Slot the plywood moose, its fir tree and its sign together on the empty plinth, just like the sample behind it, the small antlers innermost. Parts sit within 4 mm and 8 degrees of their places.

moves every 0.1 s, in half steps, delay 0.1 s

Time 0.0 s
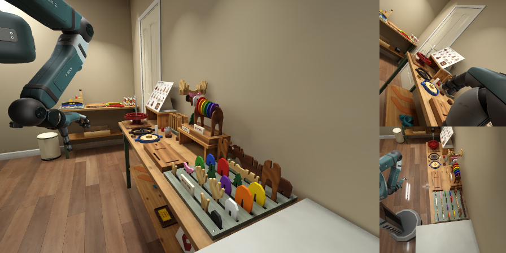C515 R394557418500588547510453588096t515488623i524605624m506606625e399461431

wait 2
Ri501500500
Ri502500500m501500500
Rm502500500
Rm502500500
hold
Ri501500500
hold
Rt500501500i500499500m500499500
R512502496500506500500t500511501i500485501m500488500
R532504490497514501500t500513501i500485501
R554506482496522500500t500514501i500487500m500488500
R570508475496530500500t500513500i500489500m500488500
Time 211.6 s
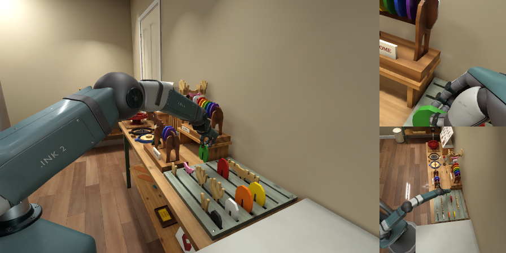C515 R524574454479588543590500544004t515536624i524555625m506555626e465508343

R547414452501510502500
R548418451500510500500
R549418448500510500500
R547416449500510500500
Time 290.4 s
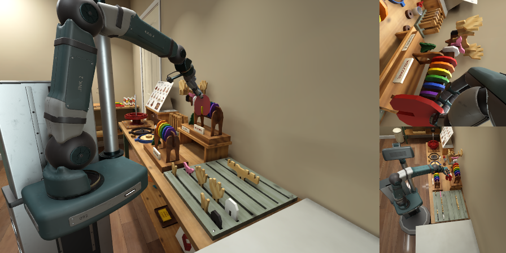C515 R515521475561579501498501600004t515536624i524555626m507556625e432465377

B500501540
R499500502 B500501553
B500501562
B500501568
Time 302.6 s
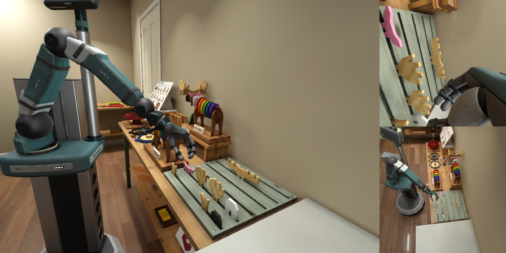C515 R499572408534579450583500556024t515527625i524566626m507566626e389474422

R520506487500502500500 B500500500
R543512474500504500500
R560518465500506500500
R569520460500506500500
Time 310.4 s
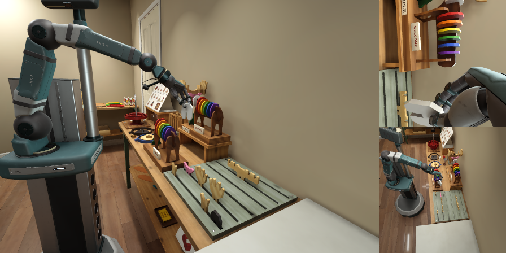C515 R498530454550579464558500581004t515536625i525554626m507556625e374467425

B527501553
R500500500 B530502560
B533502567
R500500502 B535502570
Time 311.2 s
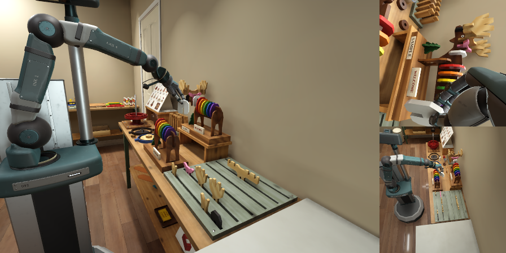C515 R489530487560579487521500598004t515536625i525554626m507556625e389467410

B540503580
B540503580
B538503578
B537503576
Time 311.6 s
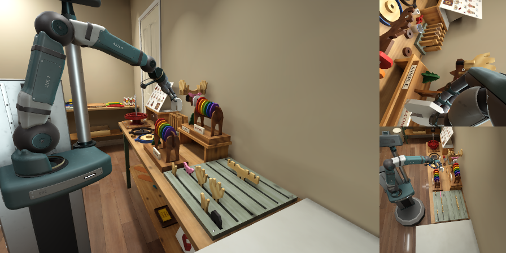C515 R479530503561579502497500600004t515536625i525554626m507556625e400467404

B536503573
B534503568
B531502562
B528502555
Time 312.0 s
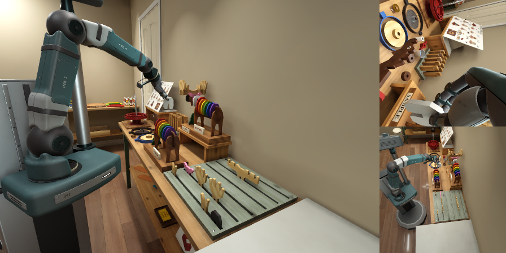C515 R465530516559579516474500597004t515536625i525554626m507556625e410467402

R500500500 B525502550
B521502544
B517502535
R499500498 B514501528
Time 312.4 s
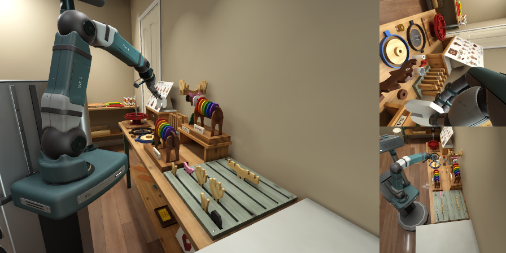C515 R456530523556579524461500592004t515536625i525554626m507556625e417467402

B510501520
R502498499 B506501513
R500498500
hold
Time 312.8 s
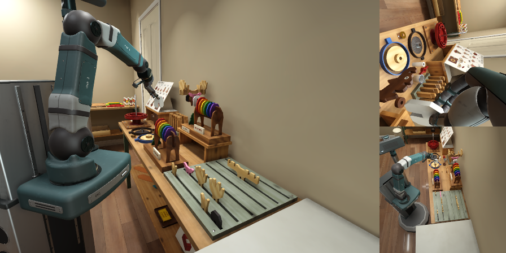C515 R453530524555579527456500590004t515536625i525554626m507556625e419467402

hold
R498518497 B500500500
R495538496503500501500
R495552496t502512496m500496499
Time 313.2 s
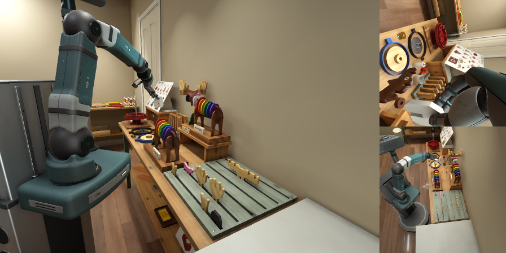C515 R453532524555579527456500590004t515536625i525554626m507556625e419467402

R495556496
R495550496502500499500
R498540497
R499522498
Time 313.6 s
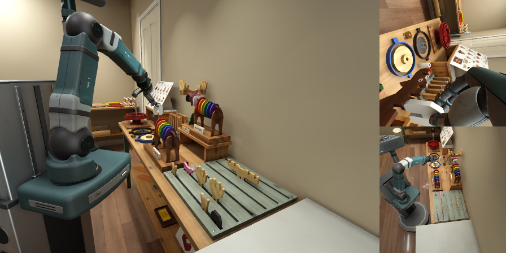C515 R452544523555578528456498590004t515536625i525555626m507556626e420468404

R500506500500500500500
hold
hold
R499504498504500500500
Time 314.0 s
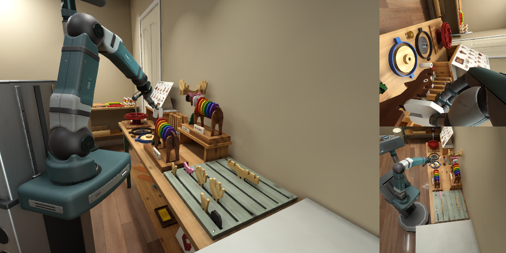C515 R452545523555578528456498590004t515536625i525555626m507556626e420468404

R499508498508500498500
R499510498506500499500m499495497
R500512500
R500516500
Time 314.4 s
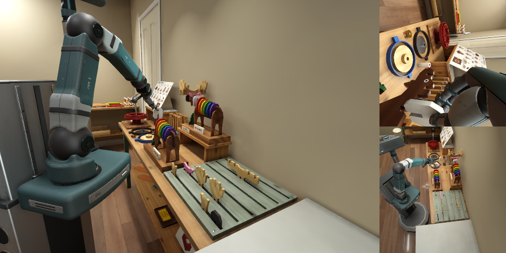C515 R451548523556577531456495590004t515536625i525555626m507556626e420468404

R500516500
R499520498
R500524500
R500526500
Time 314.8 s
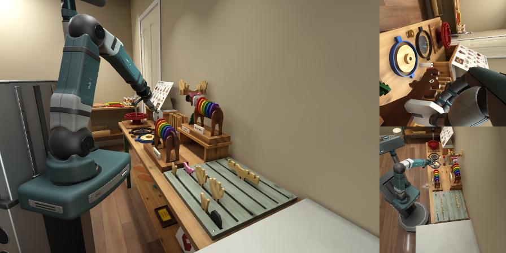C515 R451552523556577531456495590004t515536625i525555626m507556626e420469406

R500526500
R499524498
R499520498
R500512500
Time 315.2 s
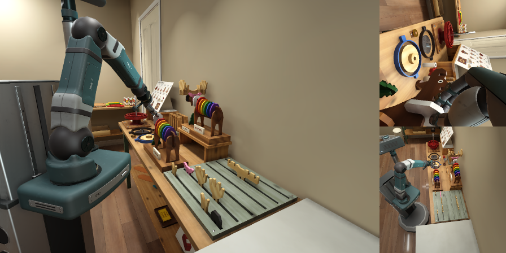C515 R451557523556577531456495590004t515536625i525555626m507556626e421469409

hold
hold
Rt501509497i498495498m500497499
Rt500503499i499498499m500499499
Rt500499500i500501500m500501500
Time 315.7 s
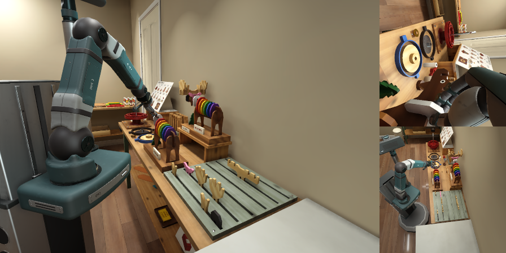C515 R451558523556577531456495590005t515535625i524555626m507556626e421470409

R500500500t500497500i500503500m500503500
Rt500495500i500505500m500505500
Rt500495500i500507500m500506500
Rt500499500i500505500m500506500
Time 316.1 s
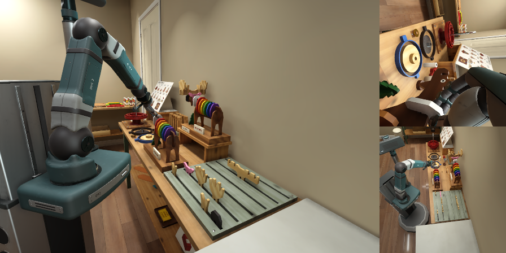C515 R451558523556577531456495590014t515531625i524560626m507560625e421470409

Ri500502500
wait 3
Rm500502501
R500496500t500496500i499504500m499507501
R500480500m499508501
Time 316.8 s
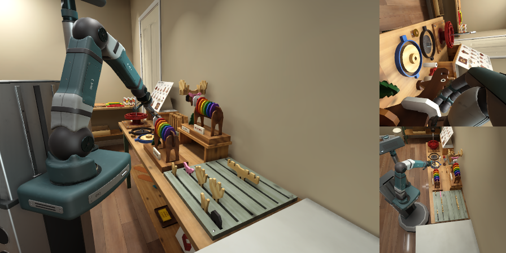C515 R451558523556577531456495590018t515531625i524563626m506564625e421470409

R503464505
R520460521498504501500m500501500
R540468539496508505500m501497500
R556484553494510506500
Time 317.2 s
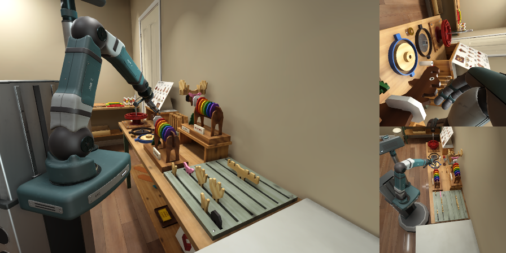C515 R456550528555578529459496591025t515528625i523566626m506569626e422470410

R562500560494512506500
R564510562494512506500
R562516560494510506500
R556514553496508505500
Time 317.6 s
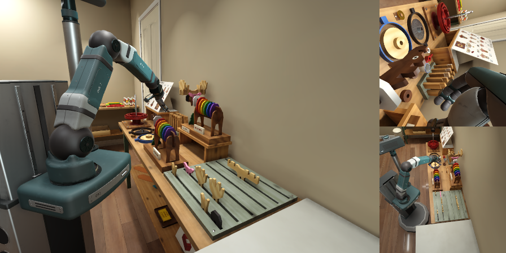C515 R469552541554582519467499594024t515527625i523566626m507567626e428478424

R544512541498506504500
R525506522
hold
R499498498502500499500
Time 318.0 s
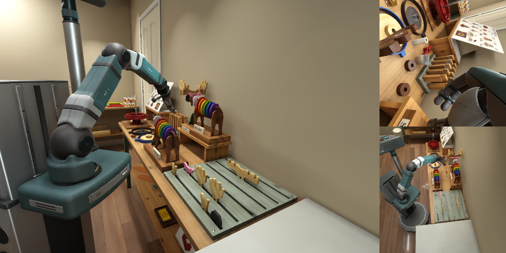C515 R475554546553583516470500595024t515527625i523566626m507567626e432483431

hold
hold
R500500500 B497500496
B491500489
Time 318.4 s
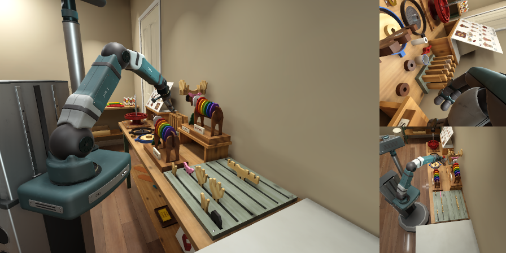C515 R476553546553583517470500596024t515527625i523566626m507567626e431483430

B483500480
B476501473
R501500497 B470501466
B465501460
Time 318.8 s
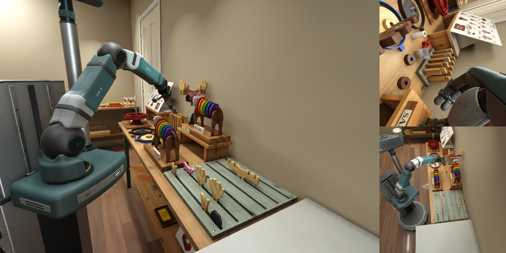C515 R480554542554583512479500598024t515527625i523566626m507567626e426483430

B459502453
B454502445
R500498500 B449503440
B444503434
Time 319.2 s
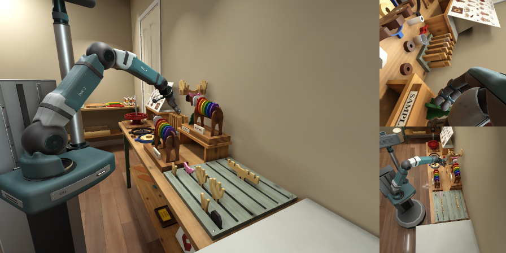C515 R486553532556583503495500600024t515527625i523566626m507567626e414483431

R501500499 B441504430
B438504426
B435505423
B433505421
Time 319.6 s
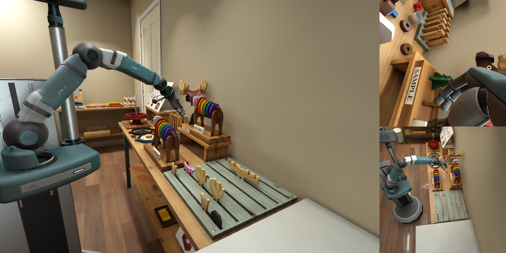C515 R492553518555583490518500598024t515527625i523566626m507567626e399483436

B432505420
B432505419
B432506419
B433506420
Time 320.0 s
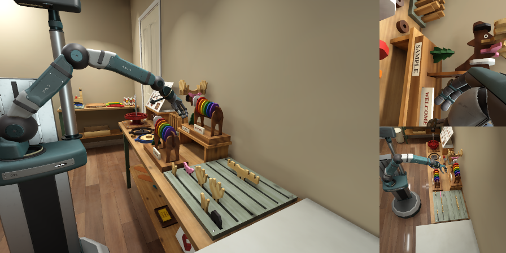C515 R495553501551583477542500591024t515527625i523566626m507567626e384483445

B434505423
B436505427
B438505427
B442505431
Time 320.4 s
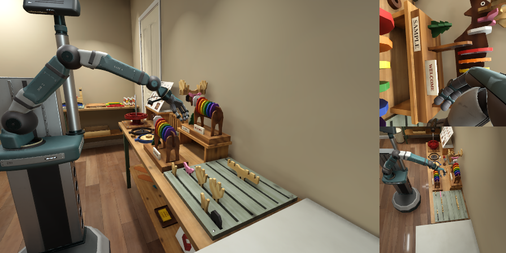C515 R493553485544583465562500578024t515527625i523566626m507567626e373483457

B447504438
B451504444
R500500500 B456503450
B461503457
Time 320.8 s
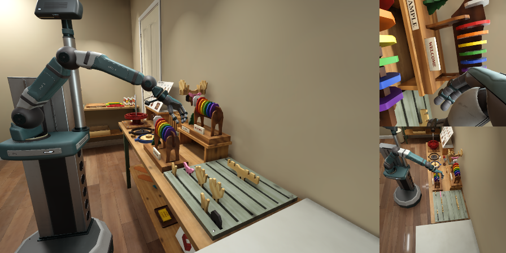C515 R489553473537583458576500565024t515527625i523566626m507567626e366483467

R500500500 B467502464
R500500500 B473502472
B480501481
B486501489
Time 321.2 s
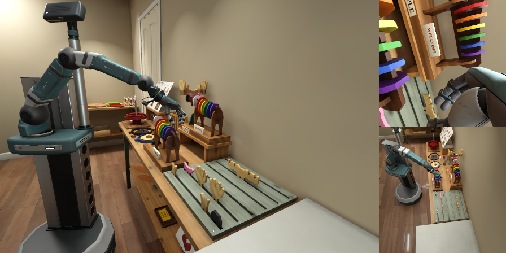C515 R486553467532583454582500557024t515527625i523566626m507567626e363483474

R500500500 B493501495
hold
hold
hold
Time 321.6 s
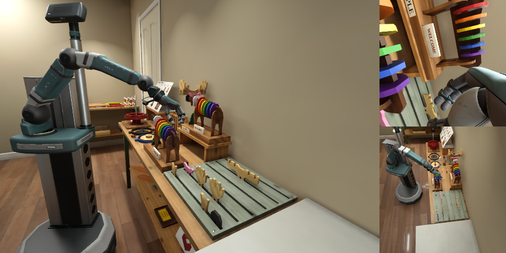C515 R486554468532583454582500557024t515527625i523566626m507567626e363483476

hold
hold
R500500500
hold
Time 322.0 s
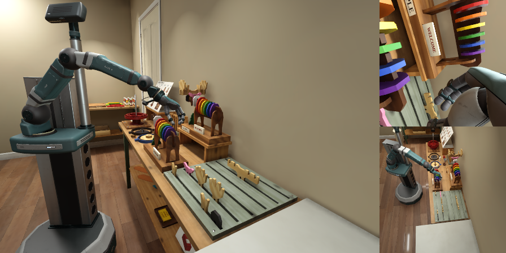C515 R486554468532583454582500557024t515527625i523566626m507567626e363483475

hold
R513522486500502500500 B500500500
R526546473500504500500
R538566462500506500500
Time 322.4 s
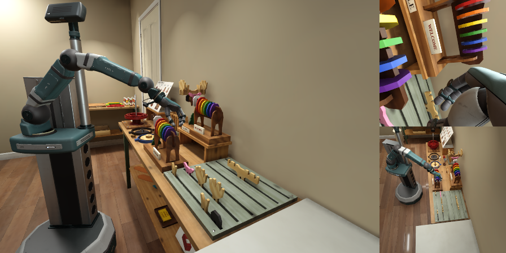C515 R489558465531583454583500555024t515527625i523566626m507567626e366486474

R542576454502508501500
R545582451502508500500
R545586451500508500500
R542588454500506500500
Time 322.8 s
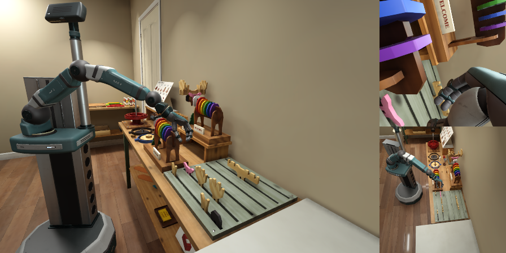C515 R499576454527584453586500550024t515527625i523566626m507567626e378500470

R536586462500506500500
R524580473
R515566484500502498500
R505536495
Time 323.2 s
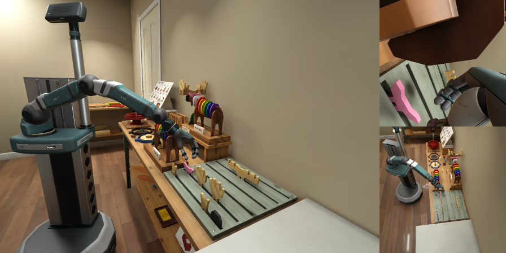C515 R504594448525584452588500548024t515527625i523566626m507567626e386514467

R500510500
hold
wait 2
R500500500
R500512500
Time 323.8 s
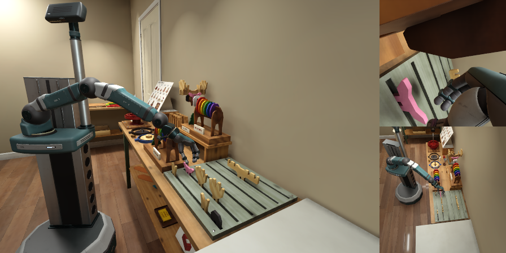C515 R505595448526584452588500548024t515527625i523566626m507567626e386515467

R499534502
R499548504
R500548502
R500534500
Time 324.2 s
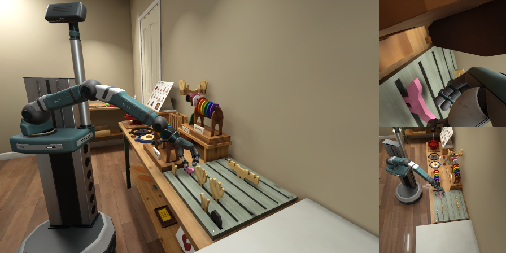C515 R505603449526584452588500548024t515527625i523566626m507567626e388520467

R498514500
hold
hold
hold
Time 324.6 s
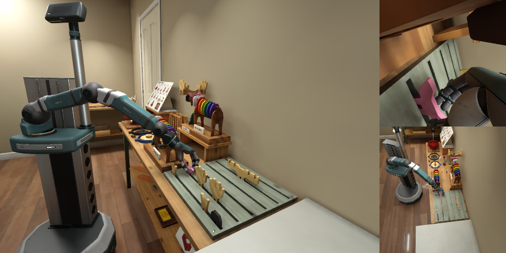C515 R504606449526584452588500548024t515527625i523566626m507567626e388521467

Rt500506500i500493500m500494500
hold
Ri500493500m500494500
Rt500505500i500493500m500494500
Rt500505500i500493500m500494500
